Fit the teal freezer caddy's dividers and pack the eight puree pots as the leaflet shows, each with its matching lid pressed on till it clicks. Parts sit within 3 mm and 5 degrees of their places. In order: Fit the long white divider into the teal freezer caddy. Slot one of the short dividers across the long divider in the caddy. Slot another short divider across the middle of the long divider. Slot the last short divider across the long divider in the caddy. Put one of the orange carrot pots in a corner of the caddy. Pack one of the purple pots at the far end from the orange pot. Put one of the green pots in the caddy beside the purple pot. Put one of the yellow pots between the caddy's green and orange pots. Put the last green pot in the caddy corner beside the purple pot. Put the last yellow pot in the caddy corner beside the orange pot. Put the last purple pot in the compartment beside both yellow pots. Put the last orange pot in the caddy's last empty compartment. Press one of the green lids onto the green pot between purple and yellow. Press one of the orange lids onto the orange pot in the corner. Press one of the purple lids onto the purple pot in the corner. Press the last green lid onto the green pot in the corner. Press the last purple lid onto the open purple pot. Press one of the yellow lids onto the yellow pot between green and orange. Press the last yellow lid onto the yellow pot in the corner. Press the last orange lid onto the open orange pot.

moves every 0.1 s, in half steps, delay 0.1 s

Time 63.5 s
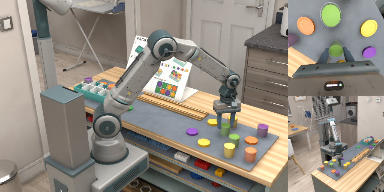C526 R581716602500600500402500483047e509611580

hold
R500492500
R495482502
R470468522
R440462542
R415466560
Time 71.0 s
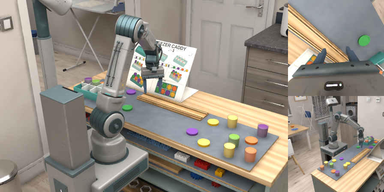C526 R506704670500600500402500483065e479600599

R602504439
R602504439
R603504441500500500500
R603504441
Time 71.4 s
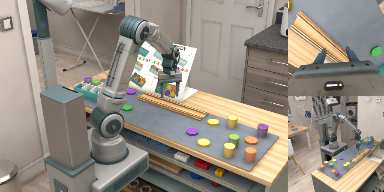C526 R527705657500600500402500482065e485600594

R603504441
R603504441
R601504442
R603504441
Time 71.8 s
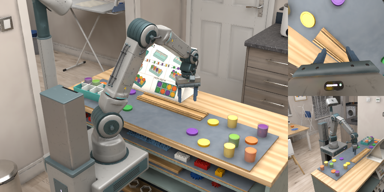C526 R548706645500600500402500483065e493603591

R603504441e555524480
R603504441500500500500
R603504441
R601504442
